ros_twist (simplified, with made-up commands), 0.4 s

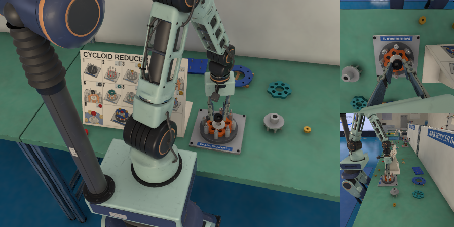R 352 -129 96, -1 0 -100, -25 97 1, 32. Base. Camera -479 -244 1024, 64 23 -74, 25 -96 -8

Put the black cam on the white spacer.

twist: {linear: {x: -0.002, y: 0.001, z: -0.024}, angular: {x: 0.00, y: 0.00, z: 0.00}}
gripper: {position: 0.000}
cmd_vel: {linear: {x: 0.000, y: 0.000}, angular: {z: 0.000}}
